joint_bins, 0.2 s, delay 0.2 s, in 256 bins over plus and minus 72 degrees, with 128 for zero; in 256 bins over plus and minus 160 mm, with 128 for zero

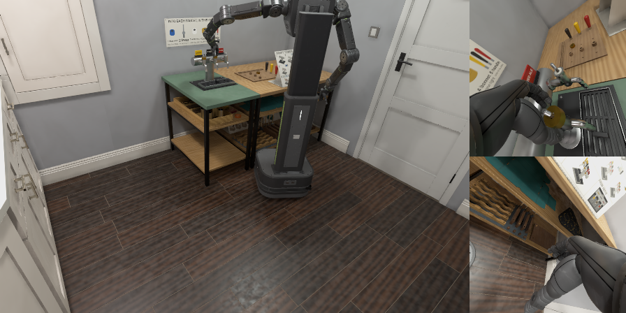R joints -40 13 0 83 1 -11 -2, 163 -299 723, -7 -19 -98, 99 13 -10, 81, tips 13 -10 103, 18 89 104, 3 90 105, -11 90 102, -24 88 86. L joints 35 79 -66 62 139 -40 -75, 437 568 998, 0 0 -100, -90 43 0, 46, tips 13 -10 104, 20 -69 105, 5 -69 105, -9 -34 55, -18 -34 49. Torso joints 926. Base. Camera -1842 671 1515, 83 -11 -55, -10 -99 5

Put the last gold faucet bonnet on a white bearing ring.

128 128 128 128 128 128 128 255 128 128 128 128 128 128 128 128 128 128 128 128 128 128 128 129 131 129 131 125 127 132 145 128 128 128 128 128 128 128 128 128 128 128 128 128 129 129 128 128 128 128
